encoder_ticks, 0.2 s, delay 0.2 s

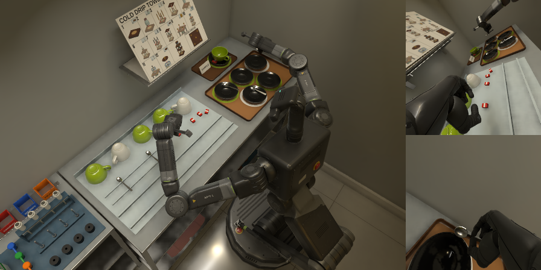R joints 116 35 -120 40 -116 84 -90, 676 -550 92, 2 -21 -98, 10 -97 21, 0, tips 17 37 107, 19 52 108, 7 44 68, -10 41 61, -22 40 55. L joints 71 62 -26 105 100 -81 -16, 504 272 168, 11 -18 -98, -59 78 -21, 7, tips 17 -31 106, 18 -62 108, 6 -43 74, -10 -40 66, -22 -39 60. Torso joints 153. Base. Camera -191 740 1284, 43 -39 -81, -66 -75 0
3372,2448,688,2508,731,3000,1029,0,17,37,107,19,52,108,7,44,68,-10,41,61,-22,40,55,2858,2754,1756,3239,3189,1121,1867,7,17,-31,106,18,-62,108,6,-43,74,-10,-40,66,-22,-39,60,153,0,0,2048

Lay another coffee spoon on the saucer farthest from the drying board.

3320,2424,692,2458,733,2960,1032,0,18,40,105,19,51,107,7,44,68,-11,41,61,-21,40,55,2851,2785,1733,3288,3092,1140,1940,17,17,-24,106,17,-69,107,6,-43,74,-10,-40,66,-21,-39,59,153,0,0,2048
